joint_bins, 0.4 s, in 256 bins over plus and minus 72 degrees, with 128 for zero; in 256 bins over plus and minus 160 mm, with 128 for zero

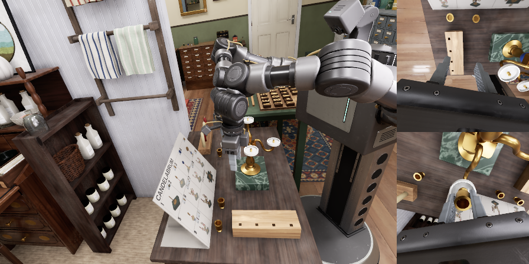R joints 119 24 -114 106 -71 24 167, 505 -180 231, -3 1 -100, -7 100 2, 28. L joints 125 0 -121 72 -71 43 -61, 582 68 310, -1 -1 -100, -66 -75 1, 49. Torso joints 660. Base. Camera 820 581 780, -21 -83 -51, -93 33 -15

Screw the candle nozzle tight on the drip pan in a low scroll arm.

128 128 128 128 128 128 128 100 128 128 128 128 128 128 128 113 128 128 128 128
